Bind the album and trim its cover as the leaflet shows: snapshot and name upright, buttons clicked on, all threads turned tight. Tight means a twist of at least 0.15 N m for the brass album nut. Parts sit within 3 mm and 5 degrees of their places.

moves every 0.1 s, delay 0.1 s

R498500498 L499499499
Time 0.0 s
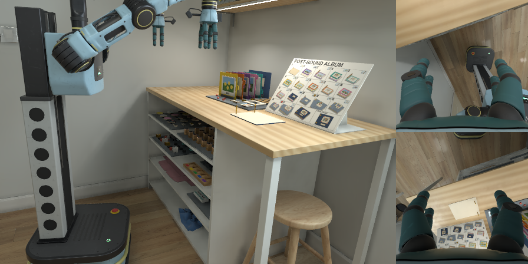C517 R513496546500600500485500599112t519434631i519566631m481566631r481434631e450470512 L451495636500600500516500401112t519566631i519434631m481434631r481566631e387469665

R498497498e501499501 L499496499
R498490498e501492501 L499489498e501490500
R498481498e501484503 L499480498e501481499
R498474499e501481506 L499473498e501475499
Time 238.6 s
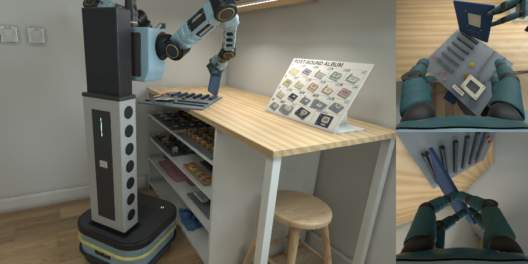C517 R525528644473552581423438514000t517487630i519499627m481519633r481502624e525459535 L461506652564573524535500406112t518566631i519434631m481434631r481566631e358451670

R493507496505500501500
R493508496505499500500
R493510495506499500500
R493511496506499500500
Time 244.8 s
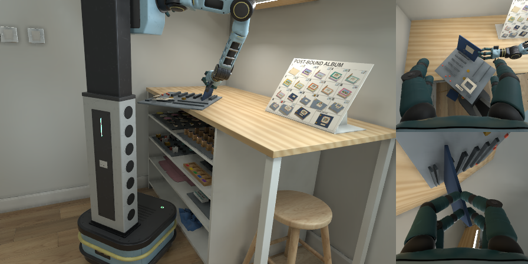C517 R521543637477533592416446498000t518490629i519506628m481514631r481496627e547457554 L461456651564573524535500406112t518566631i519434631m481434631r481566631e358401670

Rt500514493i500480489m500474486r500520489
Rt500524486i500468476m500462473r500533476
R498498500501501499500t500520488i500473479m500464475r500531477
R498498500502502498500t500509496i500487492m500478488r500517490
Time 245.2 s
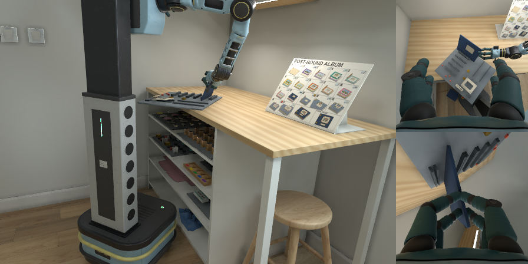C517 R521543637477533592416447498000t518492627i519502626m481510630r481494628e547457554 L461456652564573524535500406112t518566631i519434631m481434631r481566631e358402670

R498498500503504497500t500496502i500507502m500498498r500498500
R498499500503506496500t500490504i500515505m500506501r500489503
R497499500504507495500m500507501r500488503e499507501
R497499500504509494500m500507501r500488503
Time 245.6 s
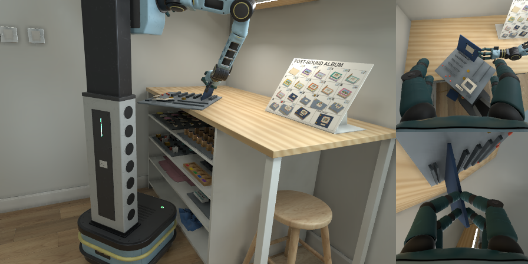C517 R520542638482531593414449501008t518486630i519511629m481513630r481489630e547458554 L461456652564573524535500406112t518566631i519434631m481434631r481566631e358401670

R497499500505510494500m500503500r500495501e498511500
R498499500505511493500r500499500
R497500500505511493500t500501500r500502500e498513502
R497500500505511493500
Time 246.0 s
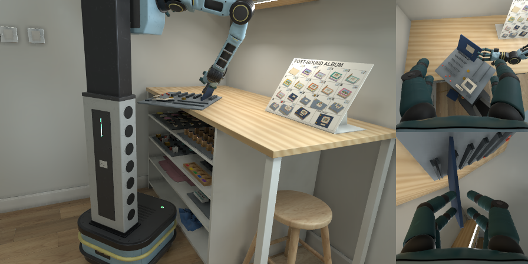C517 R520542638493527596411454506018t518482631i519517631m481517631r481481631e546461554 L461456652564573524535500406112t518566631i519434631m481434631r481566631e358401670

R497500500505511493500e497516504
R498499501505511493500
R498499502505511493500e496518505
R498499503505510493500
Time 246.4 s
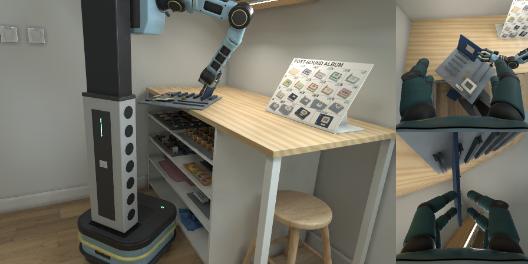C517 R520542638506522597409461515018t518483631i519517631m481517631r481483632e545466556 L461456652564573524535500406112t518566631i519434631m481434631r481566631e358401670

R498499503504510494500
R498499503504508494500
R497500502503507495500
R498499502503507496500
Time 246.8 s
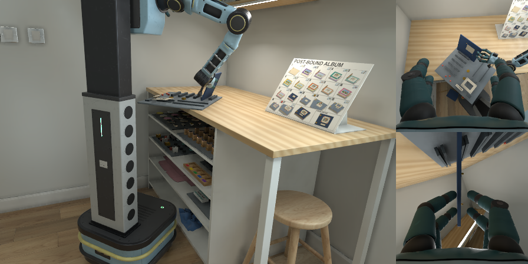C517 R520542639518517597409466523017t518483631i519517631m481517631r481483632e544471558 L461456652564573524535500406112t518566631i519434631m481434631r481566631e358401670

R497499501502506497500
hold
hold
R499500500
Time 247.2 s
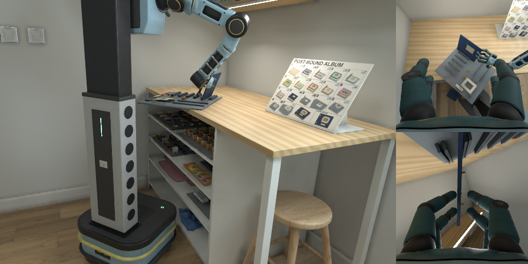C517 R520542640525513596409469528017t518483631i519517631m481517631r481483632e543474560 L461456652564573524535500406112t518566631i519434631m481434631r481566631e358401670

hold
hold
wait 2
Rt500505500i500495500m500496500r500506499
hold
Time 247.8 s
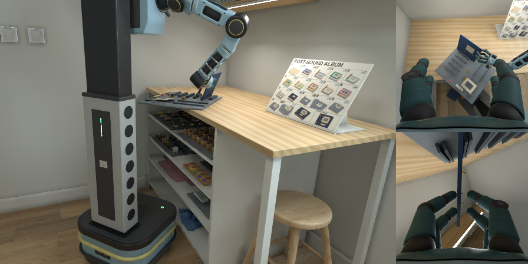C517 R520542640526513596409469528017t518484631i519517631m481517631r481483632e543474560 L461456652564573524535500406112t518566631i519434631m481434631r481566631e358401670

Rt500506500i500495500m500496500r500506500
Rt500506500i500495500m500496500r500505500
Rt500506500i500495500m500496500r500505500
Rt500506500i500495500m500496500r500505500
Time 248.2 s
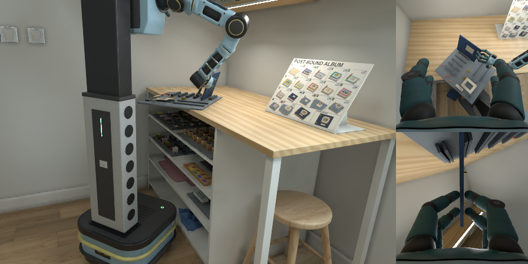C517 R520542640526513596409469528004t518491632i519511631m481512631r481490631e543474560 L461456652564573524535500406112t518566631i519434631m481434631r481566631e358401670

Rt500500499i500500499m500496500r500505500
Rt500506497i500491496m500493497r500507497
Rt500517490i500475486m500477487r500523486
Rt500527483i500462473m500464474r500535473
Rt500528481i500460468m500461470r500538468
Rm500462470r500537469
hold
